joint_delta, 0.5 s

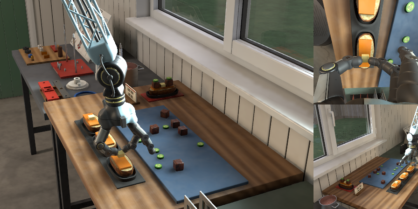R joints 10 42 -7 117 18 19 -27, 627 -159 72, 7 0 -100, 99 -8 7, 14, tips 0 -21 158, 30 98 175, 0 16 160, -30 95 177. Torso joints 574. Base. Camera 126 -1288 800, 44 79 -42, 87 -49 0

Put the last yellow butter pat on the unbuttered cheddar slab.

R506517507496500487494498t500500500i500499500m500499500r500500500 B500500500
